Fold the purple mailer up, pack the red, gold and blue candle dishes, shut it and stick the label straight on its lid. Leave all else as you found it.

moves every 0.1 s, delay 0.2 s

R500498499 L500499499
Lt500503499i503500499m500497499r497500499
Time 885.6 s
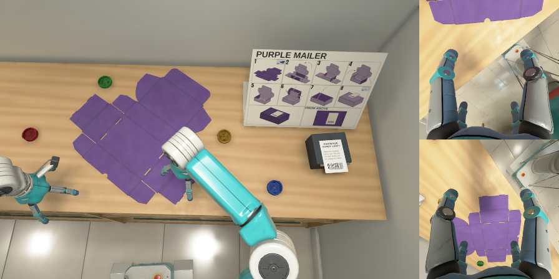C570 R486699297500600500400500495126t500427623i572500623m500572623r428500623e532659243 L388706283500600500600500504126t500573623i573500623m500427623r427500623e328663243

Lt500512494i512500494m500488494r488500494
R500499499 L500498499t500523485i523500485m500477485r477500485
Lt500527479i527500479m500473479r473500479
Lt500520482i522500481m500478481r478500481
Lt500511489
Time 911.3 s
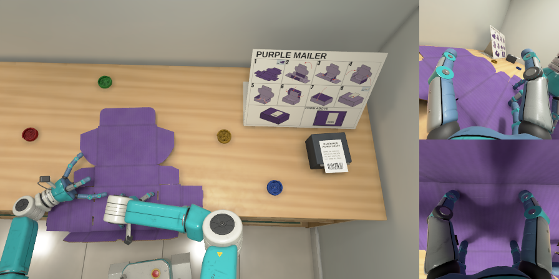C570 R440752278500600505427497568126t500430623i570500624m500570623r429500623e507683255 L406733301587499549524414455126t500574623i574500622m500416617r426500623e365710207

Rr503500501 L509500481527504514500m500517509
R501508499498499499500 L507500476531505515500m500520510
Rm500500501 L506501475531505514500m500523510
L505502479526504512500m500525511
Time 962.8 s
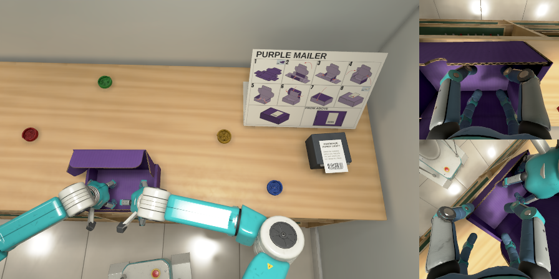C570 R451722276461590517496479598072t500458623i542500623m500543624r458500623e543670244 L415736289500597524429517432048t500533625i535500625m500472623r472500623e354682237

L479473474501497488500
L470489461502495480500
L466498453503495477500
L466503452503495476500
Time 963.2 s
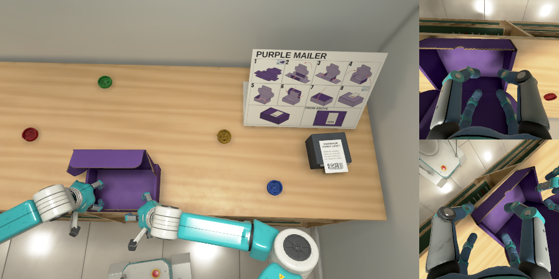C570 R452723273457588519492475596072t500458623i542500623m500543624r458500623e544671243 L409722281511596526433526430043t500528623i529500624m500472623r472500623e337686231

L475504465502496482500
L490502484
hold
hold
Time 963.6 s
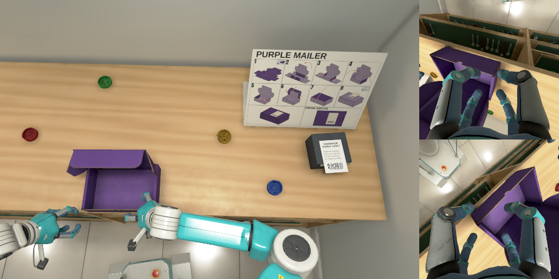C570 R452723272457588519492475596072t500458623i542500623m500543624r458500623e544671243 L396723264536588531449546427043t500528623i529500624m500472623r472500623e318695212

hold
hold
L500498499
R500498499 L500499499
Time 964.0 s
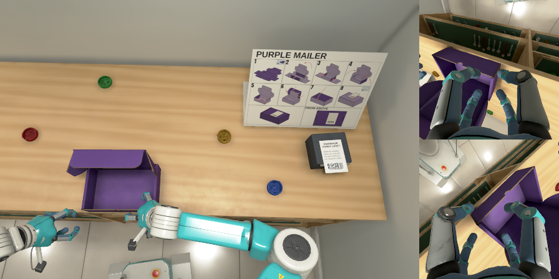C570 R452723272457588519492475596072t500458623i542500623m500543624r458500623e544671243 L397723264536588530449546427043t500528623i529500624m500472623r472500623e318695212

R500498498 L499499498
hold
hold
hold
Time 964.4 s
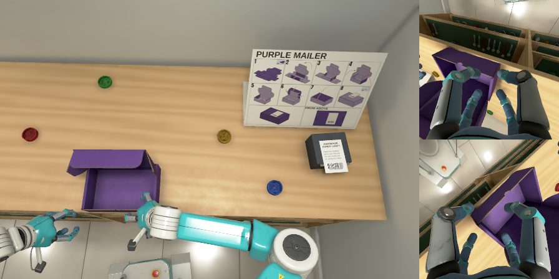C570 R452723272457588519492475596072t500458623i542500623m500543624r458500623e544671243 L397723264536588530449546427043t500528623i529500624m500472623r472500623e318695212

B500500498
B506500488
B514500470
R501500502 L501500502 B521499453
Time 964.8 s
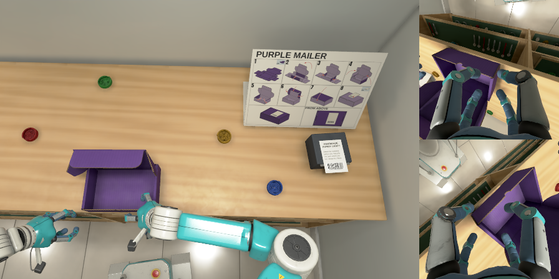C570 R453723272457588520493475596072t500458623i542500623m500543624r458500623e545671243 L397722265536588530448546428043t500528623i529500624m500472623r472500623e318695214

B523499446
L501499501 B520498454
B513496475
hold
